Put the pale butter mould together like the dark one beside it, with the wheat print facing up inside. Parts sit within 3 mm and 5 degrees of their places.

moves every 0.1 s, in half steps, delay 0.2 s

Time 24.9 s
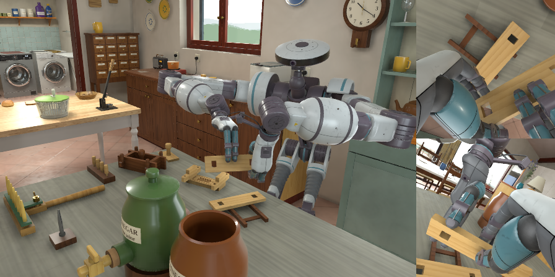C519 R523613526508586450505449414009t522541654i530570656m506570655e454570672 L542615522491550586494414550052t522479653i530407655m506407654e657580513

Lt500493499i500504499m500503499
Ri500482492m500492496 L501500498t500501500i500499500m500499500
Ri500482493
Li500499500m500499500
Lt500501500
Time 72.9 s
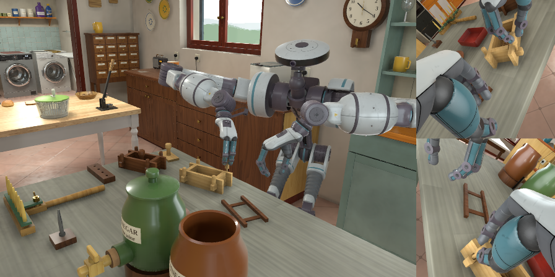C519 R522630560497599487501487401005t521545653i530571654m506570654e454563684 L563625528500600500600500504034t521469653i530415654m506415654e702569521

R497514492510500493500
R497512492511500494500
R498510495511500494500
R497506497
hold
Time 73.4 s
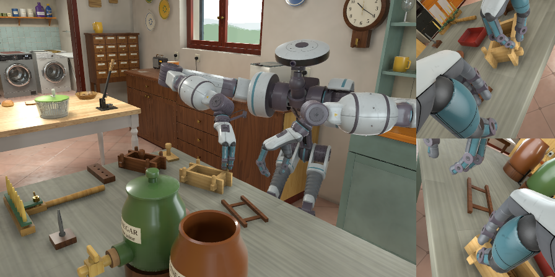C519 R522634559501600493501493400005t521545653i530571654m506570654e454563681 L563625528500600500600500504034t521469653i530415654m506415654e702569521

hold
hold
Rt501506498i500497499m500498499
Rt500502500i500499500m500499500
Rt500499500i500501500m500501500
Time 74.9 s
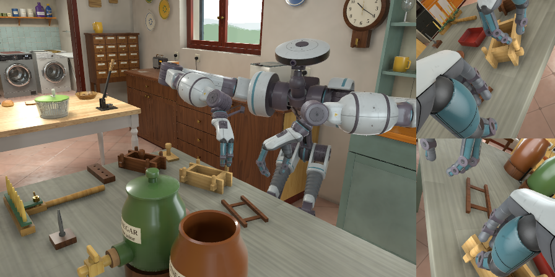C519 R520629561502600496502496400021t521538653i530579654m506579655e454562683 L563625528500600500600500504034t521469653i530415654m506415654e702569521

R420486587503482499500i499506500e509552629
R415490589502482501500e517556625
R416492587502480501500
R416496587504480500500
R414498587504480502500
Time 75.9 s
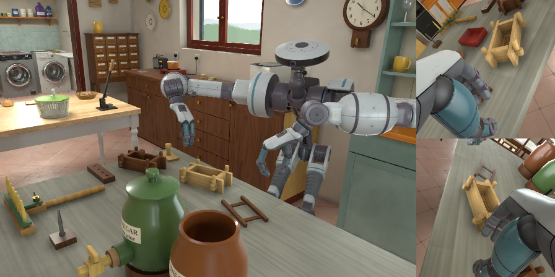C519 R476625606502600498536497407045t521525653i529591654m505591655e464586740 L563625528500600500600500504034t521469653i530415654m506415654e702570521

R425520572504480502500
R444524554504484502500
R461522535504490502500
R479514519
R493504506
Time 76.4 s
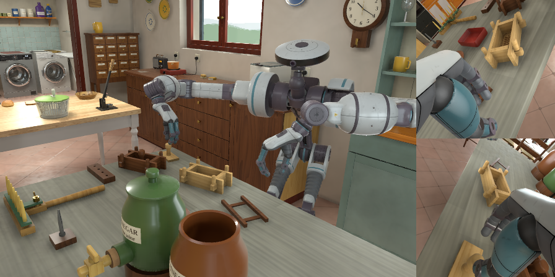C519 R457630625501600499551498414045t521525653i529591654m505591655e471593751 L563625528500600500600500504034t521469653i530415654m506415654e702569521

hold
hold
R499516497502498501500
R499532497t500503500i500499500m500498500
R498536499t500506500i500496500m500495500
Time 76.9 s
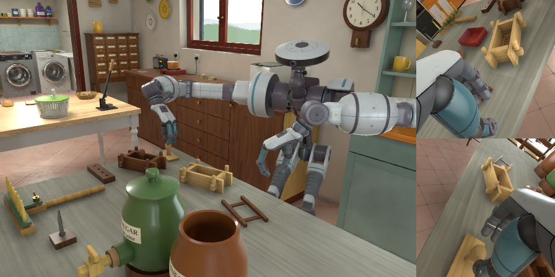C519 R455632626501600500552500415045t521525653i529591654m505591655e471593751 L563625528500600500600500504034t521469653i530415654m506415654e702569521

R499530502m500495500
R500516500t500505500i500496500m500495500
Rt500504500i500496500m500495500
R500500500t500504500i500496500m500495500
Rt500504500i500496500m500495500
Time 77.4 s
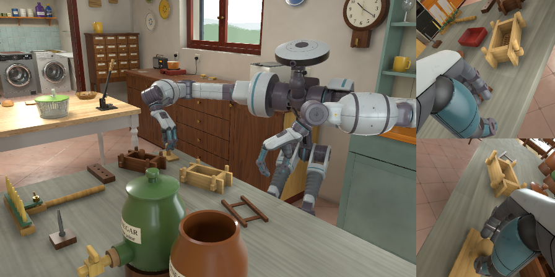C519 R455638626501600501552500415033t521532653i529586654m506585655e471594751 L563625528500600500600500504034t521469653i530415654m506415654e702569521

Rt500504500i500496500m500495500
Rt500505500i500496500m500495500
Rt500499500i500501500m500494500
Rm500494500
Rt500503500i500499500m500499500
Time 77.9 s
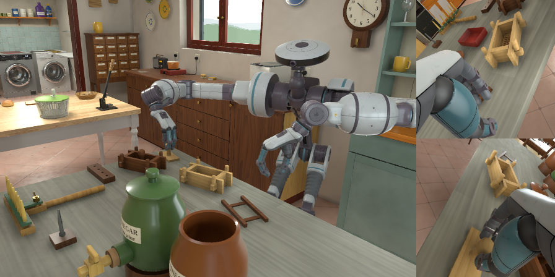C519 R455638626501600501552500415023t521536654i529582655m506577655e471594751 L563625528500600500600500504034t521469653i530415654m506415654e702569521

Rt501509498i500495499m500500499
R501498498t501511498i500494499
R504480495m500498499
R513460486t501509498i500493499
R533452464500496500500t501510497i500492498m501497498
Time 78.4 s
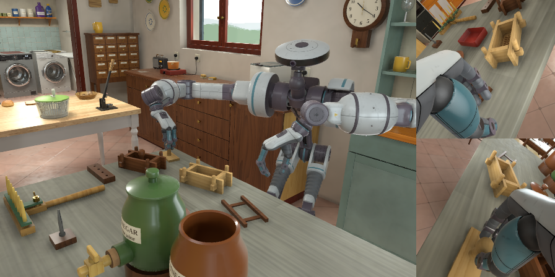C519 R456637625501600501552500415021t521538653i530582655m505575655e471594751 L563625528500600500600500504034t521469653i530415654m506415654e702569521

R554454443500492500500m501497499
R567456427500490500500t501511497i500491498
R570454419500488500500t501513497m500497499
R570452415500488500500t501514496i500490497
R567452412499486497500m500496498
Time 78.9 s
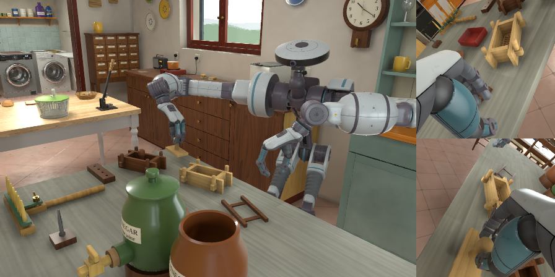C519 R468625612501600501557500418020t521538653i530582655m506574654e465588742 L563625528500600500600500504034t521469653i530415654m506415654e702569521

R562454409499484497500e468442403
R557454405498484499500
R552460401498484499500
R548464396498482499500
R545480393498480499500
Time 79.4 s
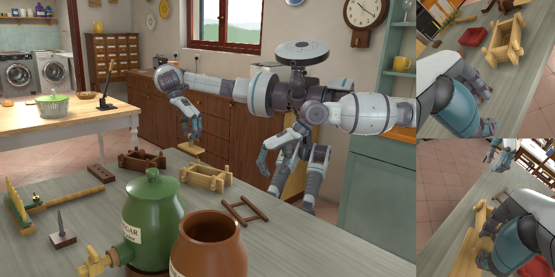C519 R485613587501600501568500427019t521538653i531582655m506574654e457571717 L563625528500600500600500504034t521469653i530415654m506415654e702569521

R540498393498478499500e496468376
R537528407498478499500e499486388
R535554426498480499500e500504410
R529556454497484501500e500512441
R521544477497488501500
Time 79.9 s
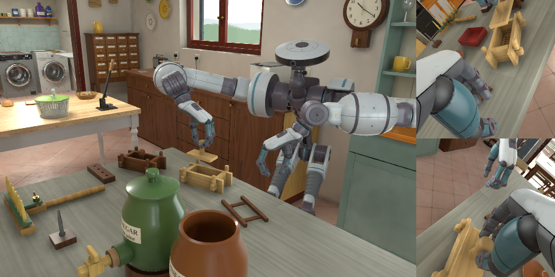C519 R496613560501600501581500442019t521538653i531582655m506574654e455560684 L563625527500600500600500504034t521469653i530415654m506415654e702569521

R510522491
R503508499500498500500
hold
R499500502
hold
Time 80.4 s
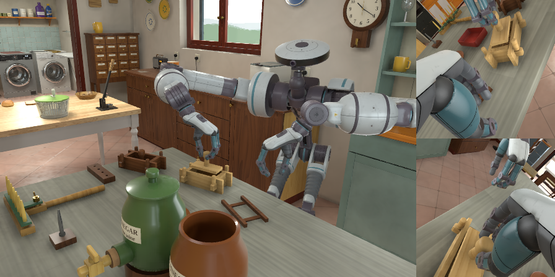C519 R500621555501600501585500448019t521538653i531582655m506574654e455562674 L563625528500600500600500504034t521469653i530415654m506415654e702569521

R496506500500504496500
R489512500501508494500
R491518500500508496500
R496520500499504497500t503513497i499489497m500498500
R500524500
R502526501
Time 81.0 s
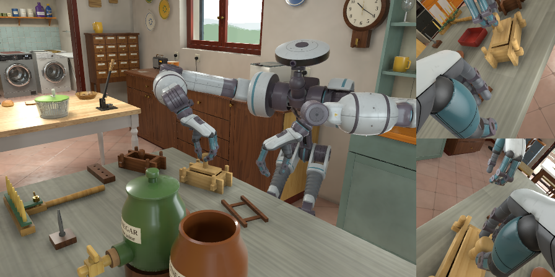C519 R499624555504600501583497444019t521538653i531582655m506574654e454564676 L563625528500600500600500504034t521469653i530415654m506415654e702569521

R502532501
R500536500
R500532500
R500522500
R500510500
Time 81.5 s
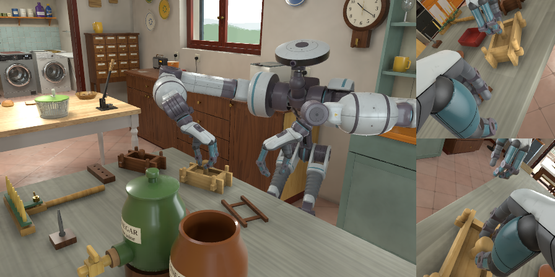C519 R499632555505600501583497444019t522538653i530582655m506574654e454566676 L563625528500600500600500504034t521469653i530415654m506415654e702569521

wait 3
Rt501507498i499494498m500499499
R500500500t500499500i500499500m500499500
Ri500501500m500501500
hold
Rt500499500i500501500m500502500
Ri500501500m500502500
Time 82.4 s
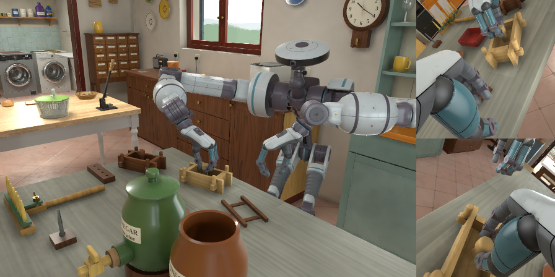C519 R499634555504600501583497444022t522537653i530583655m505574654e454567676 L563625528500600500600500504034t521469653i530415654m506415654e702569521

Rt500495500i500505500m500506500
R500496500t500492500i500508500m500512500
R500476500t500490500i500509500m500514500
R502454501i500505500
R509440508t500497500i500501500
R522432520i500498500
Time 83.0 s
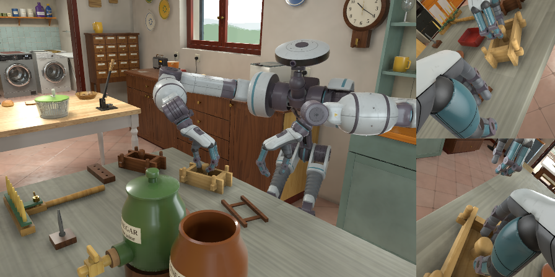C519 R499632555505600501583497444040t522529653i530591655m505586654e454567676 L563625528500600500600500504034t521469653i530415654m506415654e702569521

R535422531i500497500
R544412539e505472528
R546412540e504476530
R543422536e505478524
R533440530
